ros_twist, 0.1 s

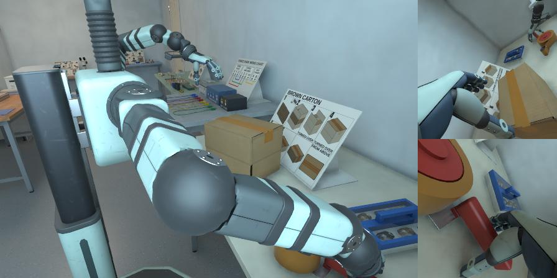R 395 -541 797, 9 -11 -99, 96 28 6, 81, tips 13 -11 103, 18 89 104, 3 89 106, -10 90 102. L 416 138 1130, 15 -22 -96, -54 80 -26, 81, tips 13 10 103, 17 -89 104, 3 -89 106, -11 -90 102. Base. Camera -39 -724 1282, 43 82 -38, 88 -48 -5

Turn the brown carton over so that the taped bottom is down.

right_twist: {linear: {x: -0.002, y: 0.001, z: 0.045}, angular: {x: 0.00, y: 0.00, z: 0.00}}
right_gripper: {position: 0.081}
right_thumb: {thumb_x: 0.000, thumb_y: 0.000, thumb_z: 0.000}
right_index: {index_x: 0.000, index_y: 0.000, index_z: 0.000}
right_middle: {middle_x: 0.000, middle_y: 0.000, middle_z: 0.000}
right_ring: {ring_x: 0.000, ring_y: 0.000, ring_z: 0.000}
left_twist: {linear: {x: 0.002, y: 0.029, z: -0.037}, angular: {x: -0.07, y: -0.02, z: -0.09}}
left_gripper: {position: 0.080}
left_thumb: {thumb_x: 0.000, thumb_y: 0.000, thumb_z: 0.000}
left_index: {index_x: 0.000, index_y: 0.000, index_z: 0.000}
left_middle: {middle_x: 0.000, middle_y: 0.000, middle_z: 0.000}
left_ring: {ring_x: 0.000, ring_y: 0.000, ring_z: 0.000}
cmd_vel: {linear: {x: 0.000, y: 0.000}, angular: {z: 0.00}}
